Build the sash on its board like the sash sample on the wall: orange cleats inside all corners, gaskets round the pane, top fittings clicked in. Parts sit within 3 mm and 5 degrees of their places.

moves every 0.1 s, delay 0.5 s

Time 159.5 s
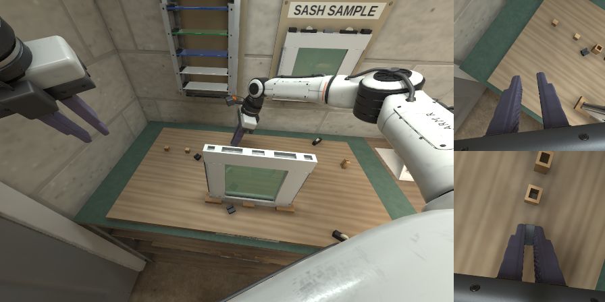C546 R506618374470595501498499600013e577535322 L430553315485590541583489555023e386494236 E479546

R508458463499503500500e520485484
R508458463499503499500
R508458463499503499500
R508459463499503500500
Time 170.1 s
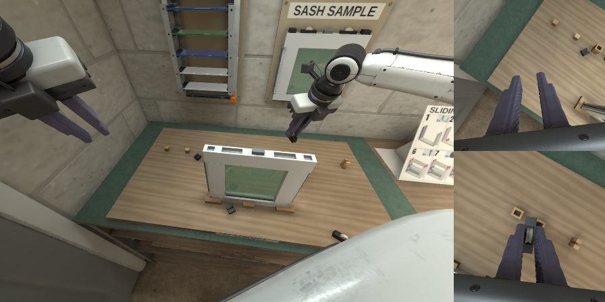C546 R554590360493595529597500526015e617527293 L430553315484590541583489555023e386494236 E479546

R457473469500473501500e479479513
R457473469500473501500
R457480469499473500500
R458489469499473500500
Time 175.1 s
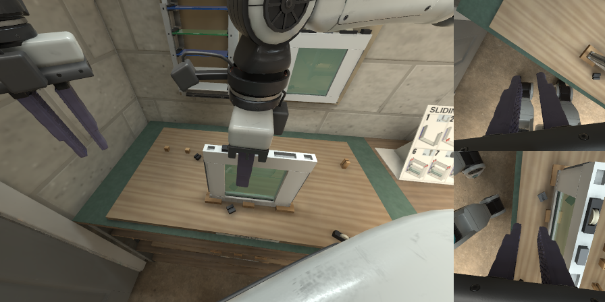C546 R507569298500600501517499599025e581499311 L434554304500600499582500557023e390497245 E479546

B500500479
R501501500 B500500464
L502500501 B500500451
R501500500 L502500501500501500500 B500500441
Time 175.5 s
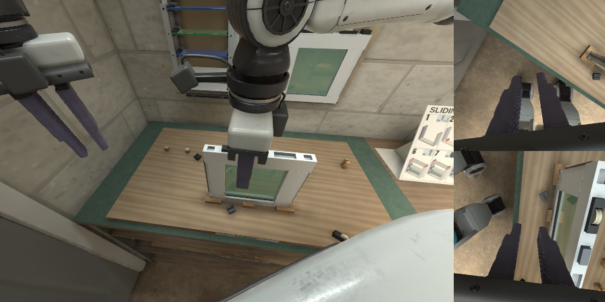C546 R507569298500600501517499599025e580499311 L434554304500600500582500557023e390497245 E479546

B500500434
R501500500 B500500431
B500500431
B500500434
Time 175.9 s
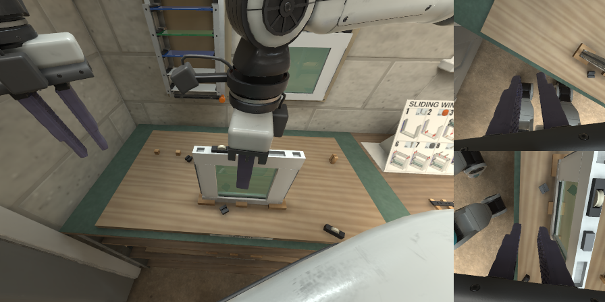C546 R507569298500600501517499599025e579499312 L434554304500600500582500557023e390497242 E479546

B500500440
B500500450
B500500462
B500500476
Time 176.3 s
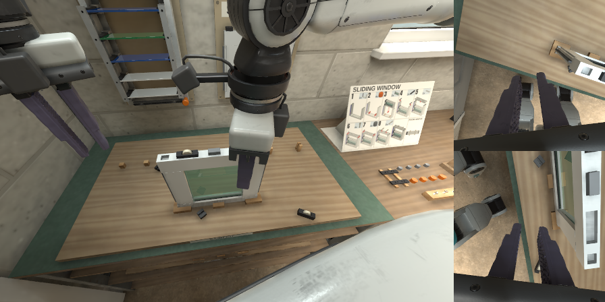C546 R507569298500600501517499599025e578499313 L435554305500600500582500557023e390497242 E479546

R499500500 L499500499 B500500490
R498500500 L498500499
hold
L500500500
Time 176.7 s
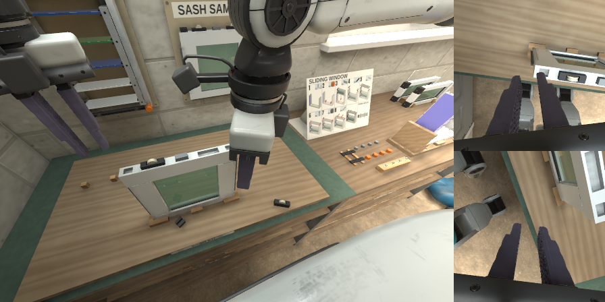C546 R507569298500600501517499599025e579499312 L435554305500600500582500557023e390497243 E479546

hold
hold
hold
E502500
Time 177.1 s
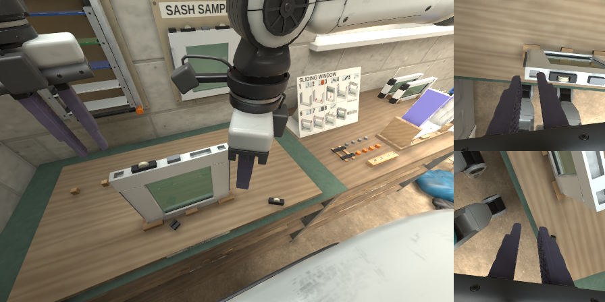C546 R507569298500600501517499599025e581499311 L434554304500600500582500557023e390497245 E479546

E518500
E546500
E570500
E577500
E560500
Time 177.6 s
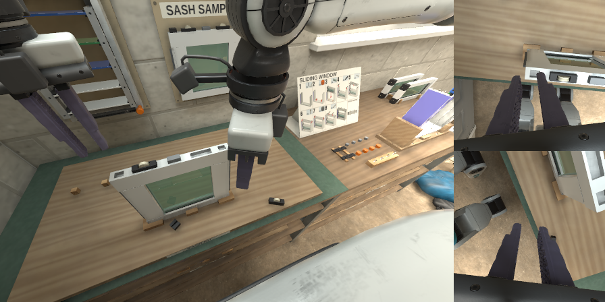C546 R507569298500600501517499599025e581499311 L434554304500600500582500557023e390497245 E479546

hold
hold
hold
hold
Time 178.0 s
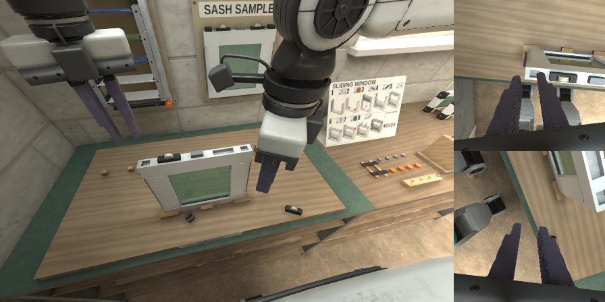C546 R520569295500600501536499593025e595499293 L450554316500600500592500539023e395497266 E490546

hold
hold
L499501501500499500500
L497508505500491500500
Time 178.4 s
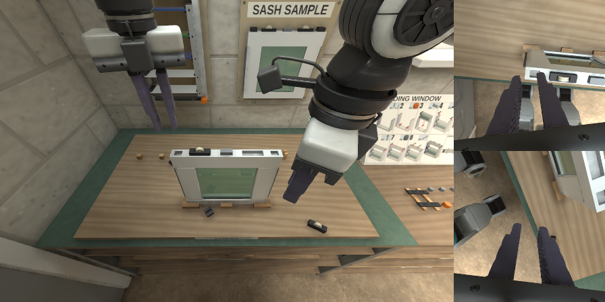C546 R530569290500600501551499586025e604499276 L465554322500600500597500524023e402497282 E500546

L494517510500482500525
L490526515500474500500
L488532519500468500500
L488534520500466500500e498509504
L488534520501466500500e499508504
L488534520501465500500e500510506
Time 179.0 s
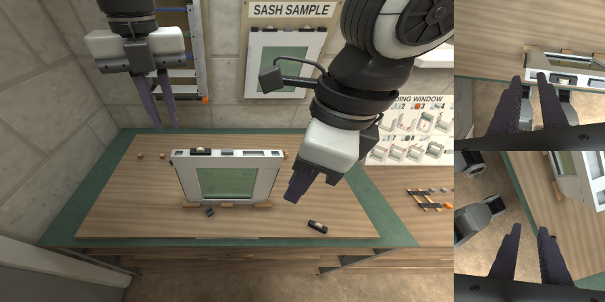C546 R530569290500600501551499586025e604499276 L465555323500600500596500529023e402497282 E500546

L487534521500465500500e501512507
L487534521500465500500e502513507
L488534520501465500500e503513507
L488534520501466500500e504513508
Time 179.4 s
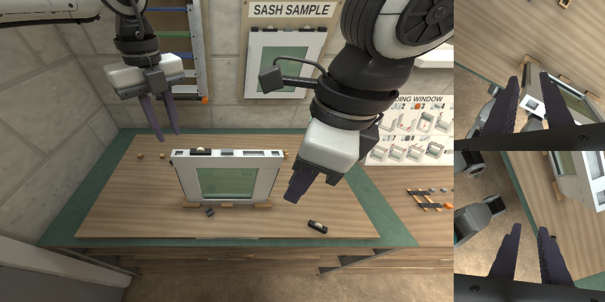C546 R530569290500600501551499586025e604499276 L460569331500600499573501569042e401502284 E500546

L488534520501466500500
L487534521501465500500
L487534521501465500500
L488534520501465500500
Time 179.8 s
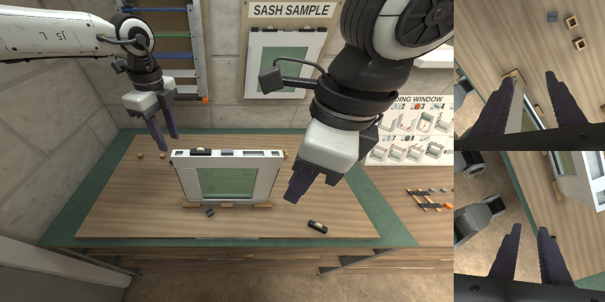C546 R530569290500600501551499586025e604499276 L454584340500600499527501596048e402507287 E500546

L488534520500466500500
L488534520500466500500
L488533519501467501500
L491525515501474501500
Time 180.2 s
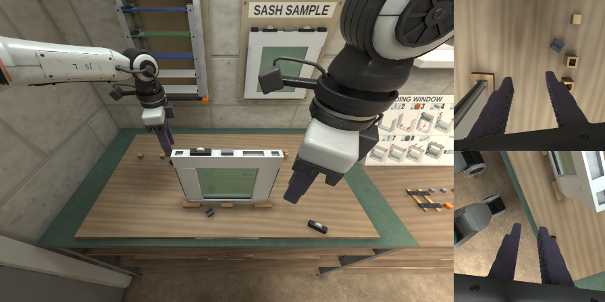C546 R530569290500600501551499586025e604499276 L449600349500600499474501597048e404514291 E500546

L494517511501482500500
L496508506501491500500
hold
hold
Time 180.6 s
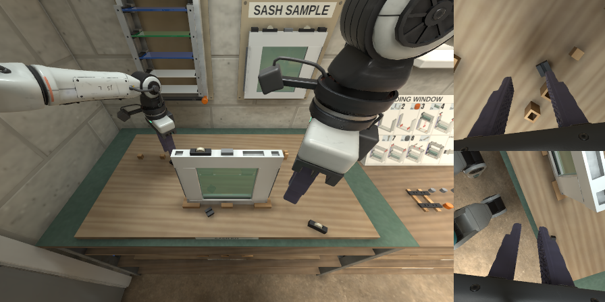C546 R530569290500600501551499586025e604499276 L443615358500600499428501570048e409523296 E500546

hold
L501512500500501500500
L501523500
L501523500500501500500
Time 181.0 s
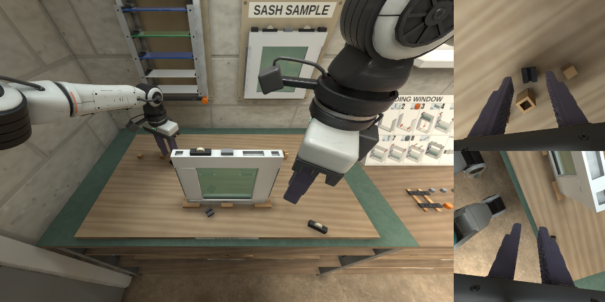C546 R530569290500600501551499586025e604499276 L440623363500600499411500546048e413530298 E500546

L500516501
L500508500
hold
L500500500
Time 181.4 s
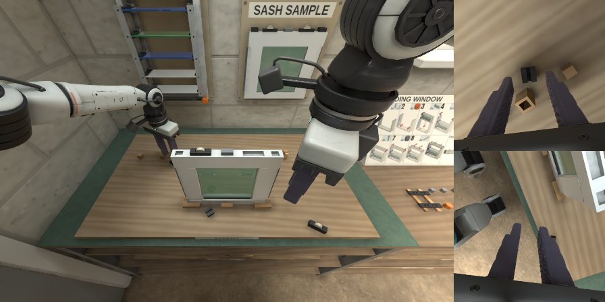C546 R530569290500600501551499586025e604499276 L440625363500600500411500546048e413531298 E500546

L500500500500500500460
L500500500500500500460
L500500500500500500460
L500500500500500500460
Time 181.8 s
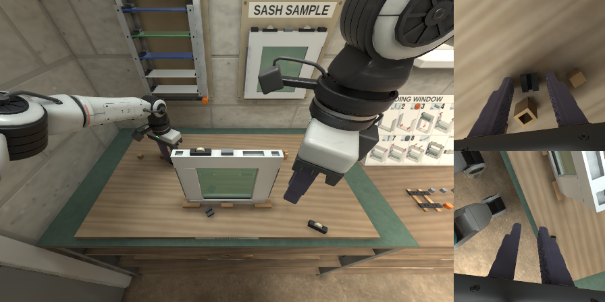C546 R530569290500600501551499586025e604499276 L440632363500600500412500547048e415536299 E500546

L500500500500500500476
hold
hold
hold
L501488498500502500500
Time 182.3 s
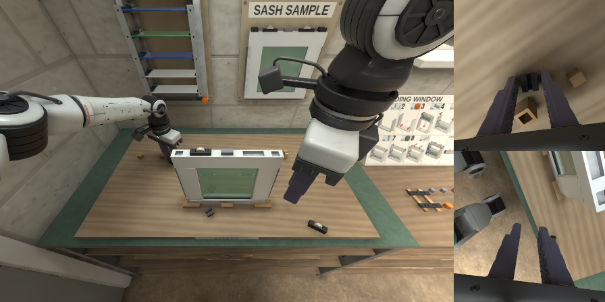C546 R530569290500600501551499586025e604499276 L440632363500600500412500547024e415536299 E500546

L504474494500504500500
L509461485500510499500
L514454477499516500500
L517450473499519500500
L518449472499520500500
L519449471499521500500
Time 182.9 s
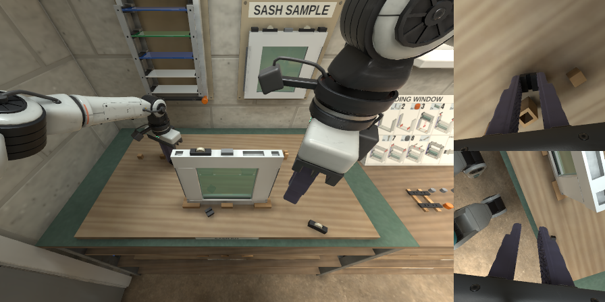C546 R530569290500600501551499586025e604499276 L441631362500600500412500548023e414534298 E500546

L519450471499521500500e494471487
L518450471499520500500e497472487
L518450471499520500500e498475487
L519450472499521500500e500477488
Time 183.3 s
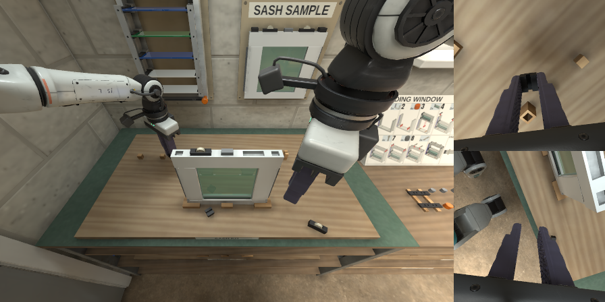C546 R530569290500600501551500586025e604499276 L446611354500600501425500566023e407520294 E500546

L519451471499521500500e502479490
L521460468499523500500e502482491
L522472466499524500500
L518489472499520500500
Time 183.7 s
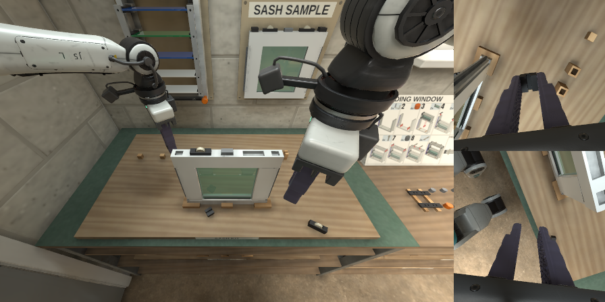C546 R530569290500600501551500586025e604499276 L454589341500600501449499586023e403507288 E500546

L511502482499513500500
L505505492499506500500
hold
hold
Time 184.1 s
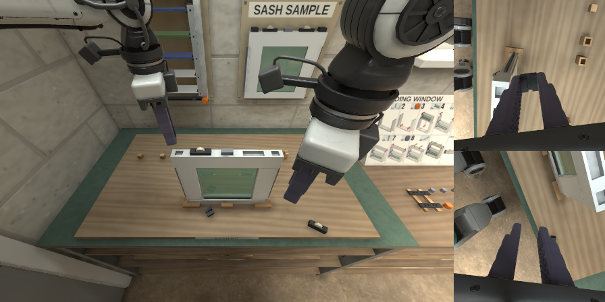C546 R530569290500600501551499586025e604499276 L463569328500600501479499598023e403497283 E500546

hold
L500501500
L500504500
L500506501500499499500
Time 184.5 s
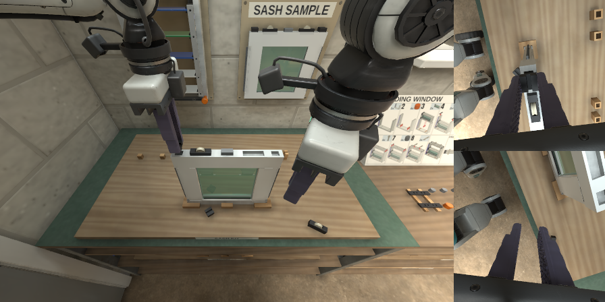C546 R530569290500600501551499586025e604499276 L468567319500600500501500600023e403496282 E500546

L500506501
L500505500
L500505500
L500505500
L500506500
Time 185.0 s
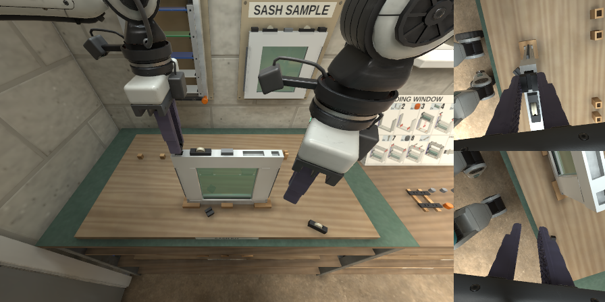C546 R530569290500600501551499586025e604499276 L468567319500600500501500600023e403496282 E500546

L500506500
L500505500
L500507500
L500509500
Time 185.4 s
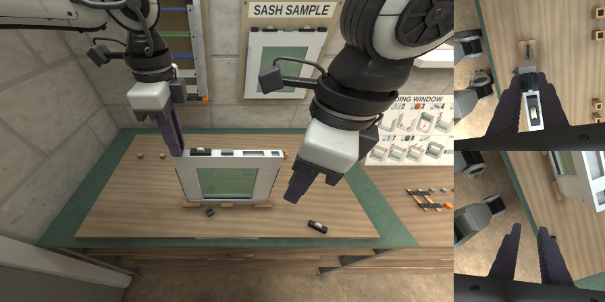C546 R530569290500600501551499586025e604499276 L468570320501600500500500600023e402498283 E500546

L500512500
L500514500
L500515500
hold
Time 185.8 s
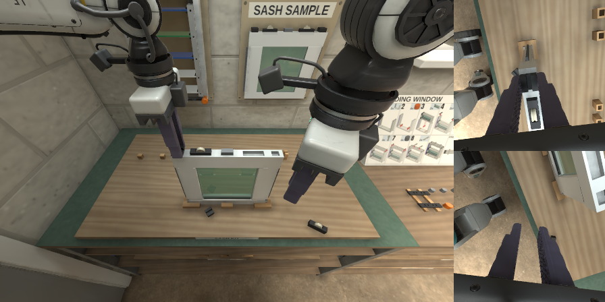C546 R530569290500600501551499586025e604499276 L468571320501600500500500600023e402498283 E500546

hold
L500507500
L500501500499501500510
L500499500499501500509
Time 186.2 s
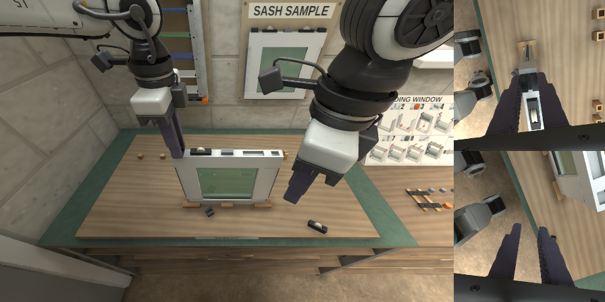C545 R530569290500600501551499586025e604499277 L468572320500600501500499600023e403499284 E500546

hold
hold
hold
hold
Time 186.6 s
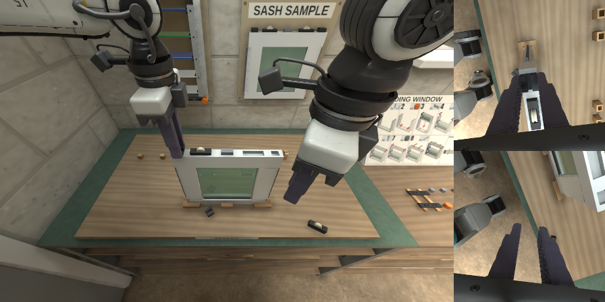C546 R530569290500600501551499586025e604499276 L468571320500600500500500600023e402498283 E500546

R509507506 L500488500e501493496
R520515513 L501474500e503487493
R530522519 L503463499502503501500
R535526523 L505459497504508503505
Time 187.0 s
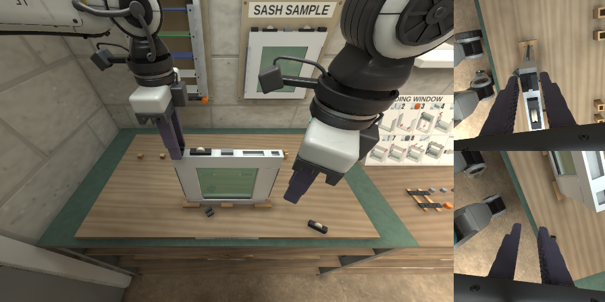C546 R530569290500600501551499586025e604499276 L468571319500600499501501600032e403499283 E500546

R537528524 L509468493507517507500
R537528525 L513481490510525510500
R538528525 L515492488511530513500
R538528524e514516487 L516498488511531515500e523484497
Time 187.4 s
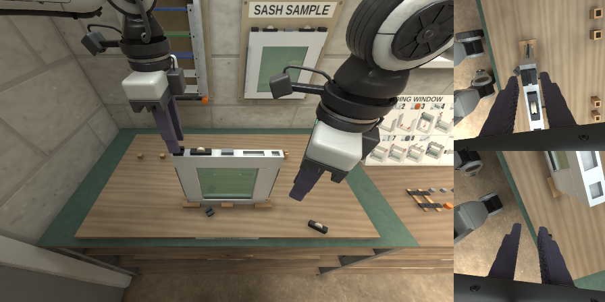C546 R536573294500600500551500586025e607502275 L468563319500600500501500600032e403496282 E500546

R537528525 L516504488510530517500e528484498
R537527525 L515510489508528518500e531489500
R537528525 L513526491506523516500e530497506
R535526524 L510543493504517512500e528505512
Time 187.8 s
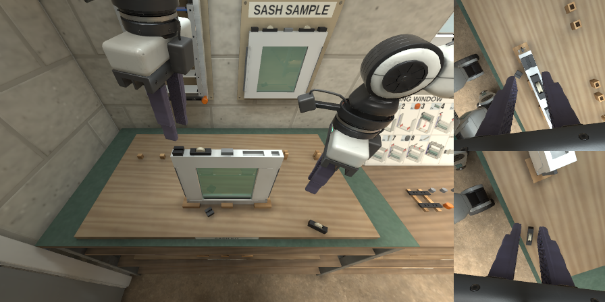C546 R552586305500600500551500586025e618513270 L473551316491599514531489594037e408488279 E500546

R527520519 L505553496502509507500
R518514512 L502557498501504503500
R509507506 L501558499500502501500
L501558499500502501500
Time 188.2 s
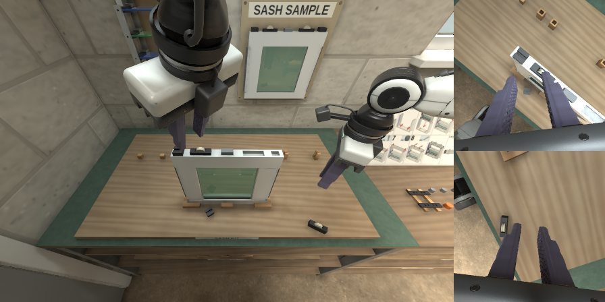C546 R569598315500600500551500586025e623520265 L480554311476590535572492569037e420482278 E500546

L501558499e523525517
L501558499500502501500
L501557499500502501500
L501555499500502501500
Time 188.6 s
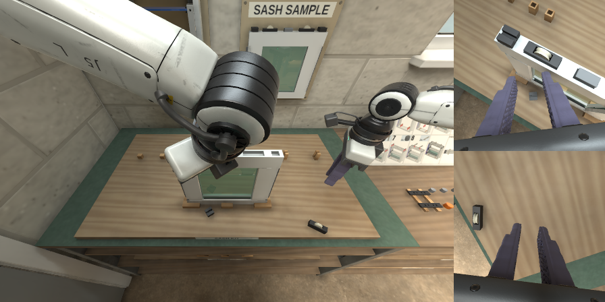C546 R580606322500600500551500586025e625525264 L482578309472587542581497559037e431487285 E500546

L501543499
L501528499
L500514499
L500504500
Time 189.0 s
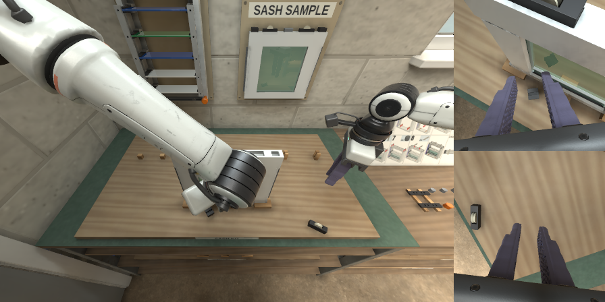C546 R580606323500600501551499586025e625525264 L482604309471586543582499557037e442499293 E500546

hold
hold
L500511500500501500500
L500522500501501501500e505521505
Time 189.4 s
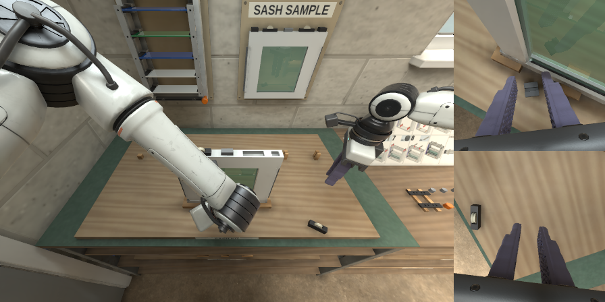C546 R580606323500600501551499586025e625525263 L482621309471585543583500556037e450512298 E500546

L500523500e500526507
L500516500500500500500e500520504
R500500500 L499508500
L500503499
hold
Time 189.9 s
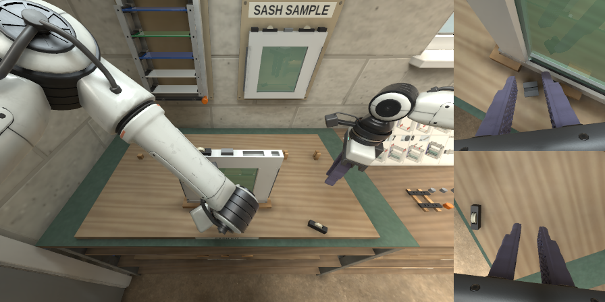C546 R580606323500600501551499586025e625525264 L483623309472586543583500555037e450514298 E500546

L500500500500500500463
hold
hold
hold
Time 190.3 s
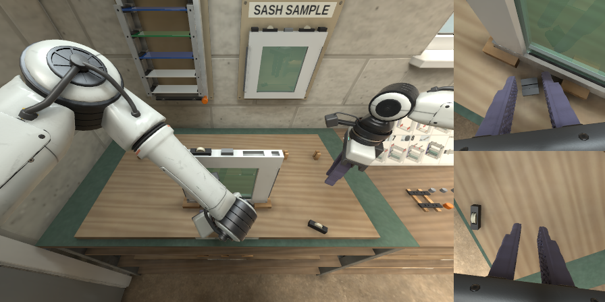C546 R580606323500600501551499586025e625525264 L483631309471585544584500555037e451522300 E500546

hold
hold
L500487500
L500473500
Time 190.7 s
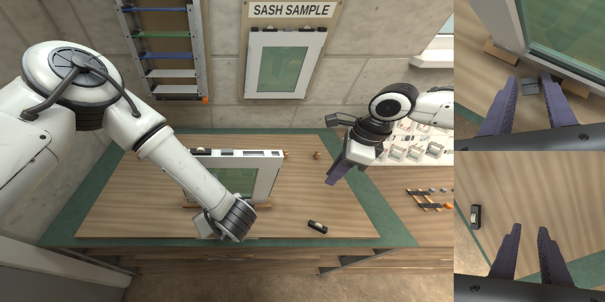C546 R580606323500600501551500586025e625525264 L483631309471585544584500555024e451522300 E500546

L500461500
L500453500
L500449500
L500448500
L500448500
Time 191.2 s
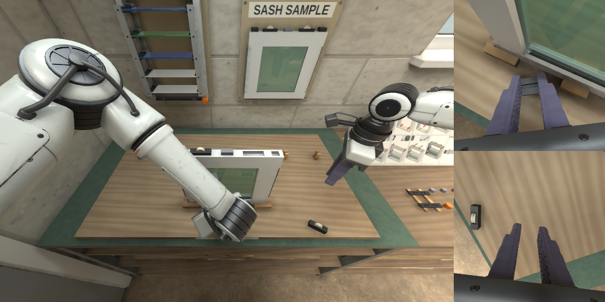C546 R580606323500600500551500586025e625525263 L482629309471585544584500555023e450520300 E500546

L499449500
L499449500
L501449501
L508450503500503500500e492477483
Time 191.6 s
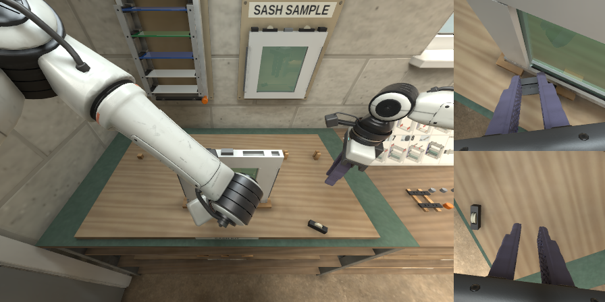C546 R580606323500600501551500586025e625525264 L483609309472585544584500555023e444507297 E500546

L518454505500507500500
L533462509500512501500
L546472513500517501500
L555485515501520500500
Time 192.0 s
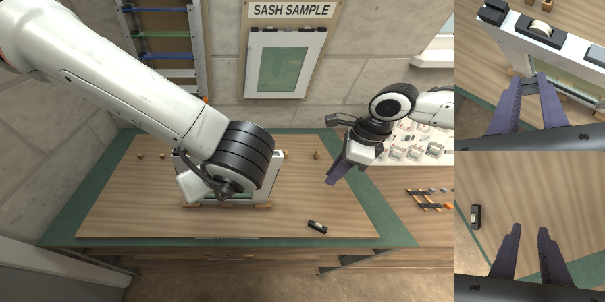C546 R580606323500600500551500586025e625525264 L483586309472585544584500555023e435495291 E500546

L559496516501522499500
L560502516501523499500
L557506515500521499500
L542509511500516499500e521510503
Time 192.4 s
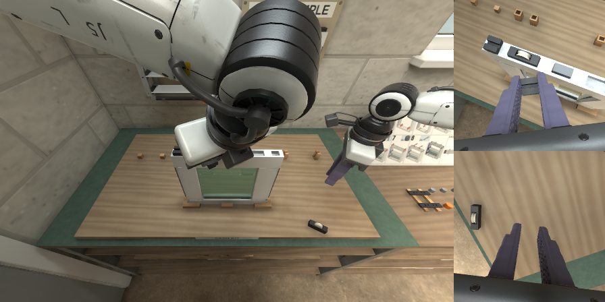C546 R580606323500600501551499586025e625525264 L491565311476585546589500546023e435487285 E500546

L525509506501510499500
L511506503
hold
hold
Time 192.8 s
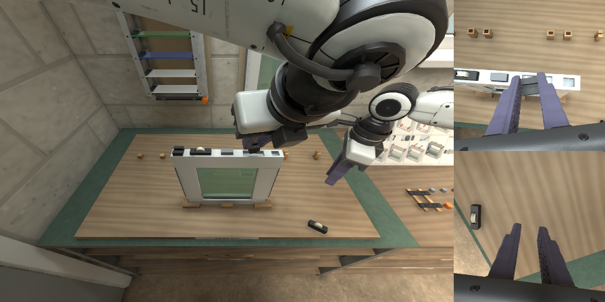C546 R580606323500600501551499586025e625525264 L516561317491585551599501515023e448490287 E500546

hold
hold
L499503499
L499505499
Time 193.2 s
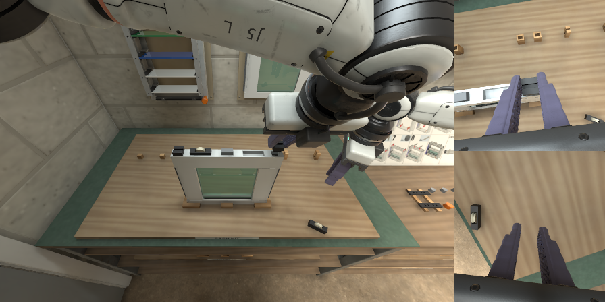C546 R580606323500600501551499586025e625525264 L529565321500585553600500499023e455494288 E500546

L499505499499501500500
L500505500
L500506500500500500500
L500506500
L500506500
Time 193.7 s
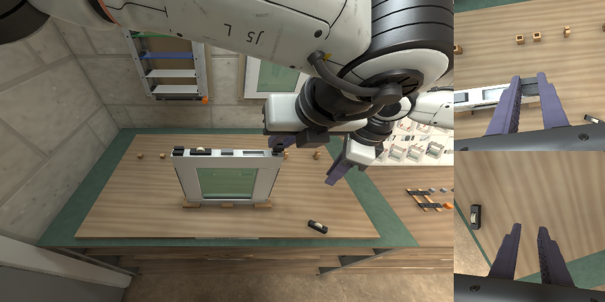C546 R580606323500600501551500586025e625525264 L529565320500585552600500499023e454494288 E500546

L500506500
L500506500
L500506500
L500508500
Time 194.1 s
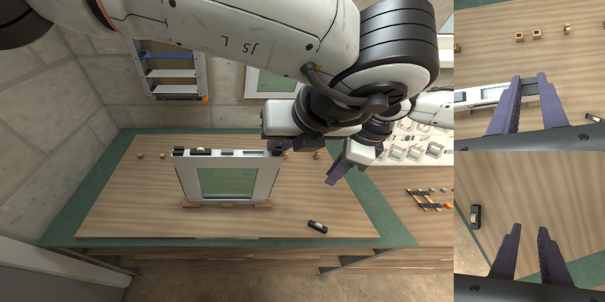C546 R580606323500600501551500586025e625525263 L528568320501585552600500499023e454495289 E500546

L500511501
L500513501
L500515501
R500501501499499500500 L500516501
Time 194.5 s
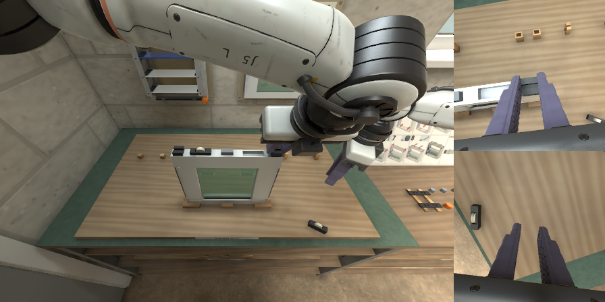C546 R580606323500600501551499586025e625525264 L528570321501585552600500499023e455495289 E500546

hold
hold
hold
L499508500
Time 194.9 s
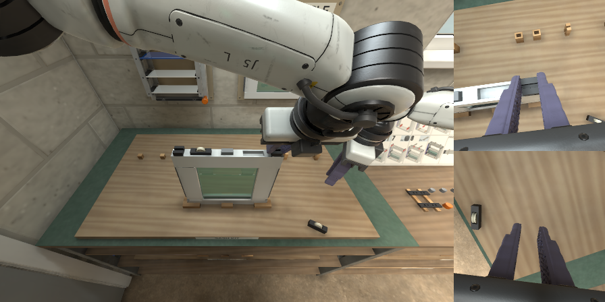C546 R580606323500600501551499586025e625525264 L529570321501585553600500499023e455496290 E500546

L499501499498500501510
L500500500498500501509
hold
L499500499
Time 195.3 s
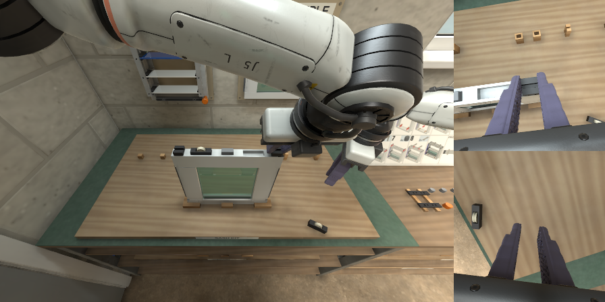C545 R580606323500600500550500587025e625525265 L529570321501584554600500499023e455496290 E500546

hold
hold
hold
hold
